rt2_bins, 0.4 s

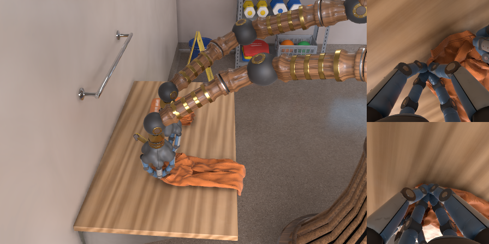R 820 -109 43, 7 15 -99, -90 43 0, 3, tips 0 -10 182, 11 -1 183, -1 13 181, -7 1 182. L 835 24 44, 3 -16 -99, 16 -97 16, 0, tips 0 12 179, 12 -1 180, -1 -7 180, -13 -1 179. Base. Camera 642 1137 1080, 7 -82 -57, -100 -6 -3

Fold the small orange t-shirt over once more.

0 123 129 146 128 113 114 255 128 131 125 123 128 122 128 123 123 133 129 123 123 129 147 122 113 143 255 128 128 128 128 128 128 128 128 128 128 128 128 128 128 128
